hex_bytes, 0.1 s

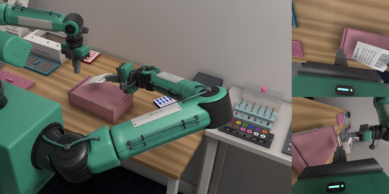R -117 837 1202, -81 34 48, -29 -94 18, 0. L -256 857 1281, 0 100 0, 86 0 -51, 0. Base. Camera 993, 2 61 79, 100 -4 0

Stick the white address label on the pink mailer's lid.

7FB76E827800800800FFF800800800800800800FF1800800800
